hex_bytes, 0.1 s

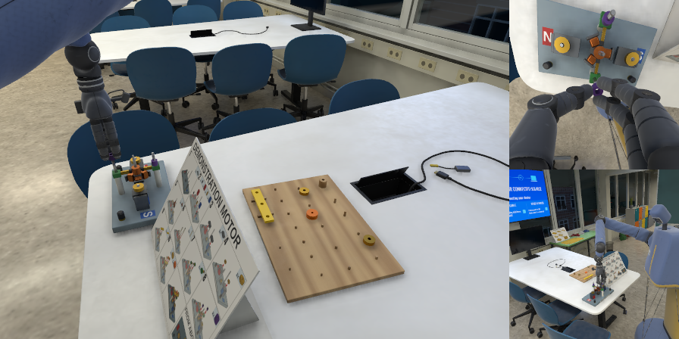R -408 484 813, 3 100 -8, 45 -8 -89, 1, tips 0 -13 176, 15 13 178, -15 9 177. Base. Camera 650, 0 56 83, 100 1 0

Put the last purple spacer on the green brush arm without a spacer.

802804813800800800FFF800800800800800800800800800800800800
